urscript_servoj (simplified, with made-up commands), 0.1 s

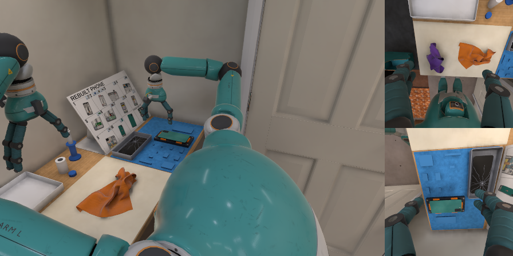R joints 110 110 -73 111 109 -96 28, 406 -428 177, -1 -1 -100, 100 0 -1, 99, tips 0 -59 146, 12 57 147, -12 57 147. L joints 131 44 -60 80 -71 115 -17, 480 45 313, 0 0 -100, 0 -100 0, 126, tips 0 75 145, 12 -74 147, -12 -74 147. Torso joints 400. Base. Camera -37 379 664, 29 -81 -50, -94 -34 2
right: servoj([1.9180, 1.9209, -1.2763, 1.9417, 1.9010, -1.6691, 0.4930])
right: rq_move(54)
right: set_thumb([0.000, -0.059, 0.146])
right: set_index([0.012, 0.057, 0.147])
right: set_middle([-0.012, 0.057, 0.147])
left: servoj([2.2922, 0.7757, -1.0429, 1.4043, -1.2440, 2.0011, -0.3050])
left: rq_move(0)
left: set_thumb([0.000, 0.075, 0.145])
left: set_index([0.012, -0.074, 0.147])
left: set_middle([-0.012, -0.074, 0.147])
set_torso([0.400])
set_base([0.000, 0.000, 0.0000])

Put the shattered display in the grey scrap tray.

halt
